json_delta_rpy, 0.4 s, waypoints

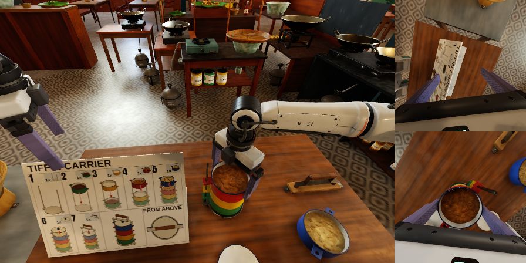R 429 -154 886, 0 0 -100, -86 -50 0, 128. L 492 312 1038, 0 0 -100, 92 39 0, 128. Base. Camera 152 -11 1359, 73 -10 -68, -13 -99 0

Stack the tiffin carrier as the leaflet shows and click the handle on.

{"right": {"position": {"x": -0.9, "y": 0.2, "z": 16.0}}, "left": {"position": {"x": 0.1, "y": 0.0, "z": 0.0}}}
